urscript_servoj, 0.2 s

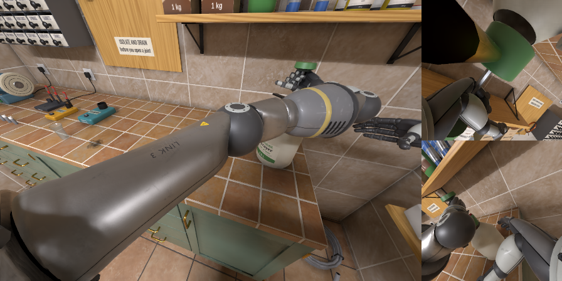R joints 74 74 -51 99 -51 50 -143, 603 -251 241, -14 92 -36, 97 6 -23, 81, tips 13 -31 89, 18 110 90, 4 111 91, -10 111 87, -26 105 70. L joints 104 -20 -88 39 -10 -107 -13, 727 -31 307, 9 98 19, -99 7 9, 7, tips 13 -6 104, 6 -17 68, 4 -35 56, -8 -32 49, -17 -34 43. Torso joints 213. Camera 224 27 443, 73 24 -64, 32 -95 0
servoj([1.3002, 1.2944, -0.8853, 1.7349, -0.8978, 0.8741, -2.4943]) # right
rq_move(0) # right
set_thumb([0.013, -0.031, 0.089]) # right
set_index([0.018, 0.110, 0.090]) # right
set_middle([0.004, 0.111, 0.091]) # right
set_ring([-0.010, 0.111, 0.087]) # right
set_little([-0.026, 0.105, 0.070]) # right
servoj([1.8079, -0.3554, -1.5332, 0.6839, -0.1685, -1.8719, -0.2224]) # left
rq_move(232) # left
set_thumb([0.013, -0.006, 0.104]) # left
set_index([0.006, -0.017, 0.068]) # left
set_middle([0.004, -0.035, 0.056]) # left
set_ring([-0.008, -0.032, 0.049]) # left
set_little([-0.017, -0.034, 0.043]) # left
set_torso([0.213])

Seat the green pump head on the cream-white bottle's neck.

set_thumb([0.012, -0.031, 0.090]) # right
set_middle([0.004, 0.111, 0.090]) # right
set_ring([-0.010, 0.111, 0.088]) # right
set_little([-0.026, 0.106, 0.069]) # right
servoj([1.8038, -0.3585, -1.5326, 0.6739, -0.1700, -1.8658, -0.2162]) # left
rq_move(233) # left
set_thumb([0.013, -0.007, 0.104]) # left
set_index([0.006, -0.016, 0.067]) # left
set_ring([-0.008, -0.032, 0.050]) # left
set_little([-0.019, -0.032, 0.049]) # left
